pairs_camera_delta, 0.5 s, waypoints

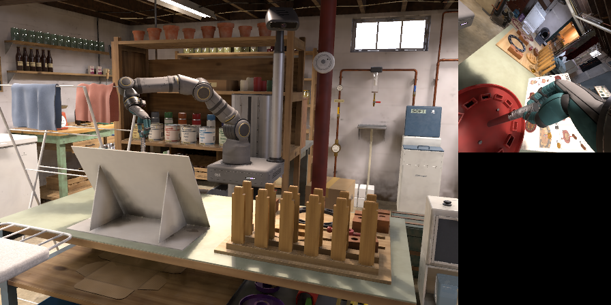R -339 -70 1531, -4 99 10, 71 10 -69, 9, tips 14 28 104, 19 51 105, 5 48 105. Base. Camera 461, 1 -99 -17

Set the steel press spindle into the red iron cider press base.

position x=+0 y=+2 z=+1 rotation rx=-0.1 ry=+7.5 rz=+0.9 grip=-9 thumb thumb_x=+1 thumb_y=+19 thumb_z=-7 index index_x=-2 index_y=-13 index_z=-6 middle middle_x=+0 middle_y=-5 middle_z=-2 | base forward=+0 left=+0 turn_left=+0.0
